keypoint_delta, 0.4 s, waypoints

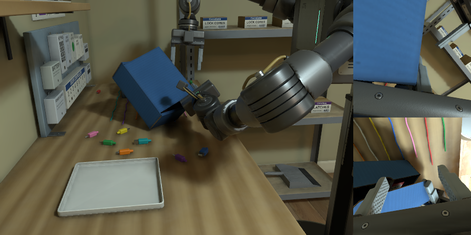R 28 200 1103, -8 97 -21, 99 9 5, 80. L 47 259 1026, -19 -8 98, 81 -58 11, 3. Base. Camera 371, -1 33 94, 100 2 0

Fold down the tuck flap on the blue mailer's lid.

R500503494512501497491499503 L497495507510506501516499503 B500500500
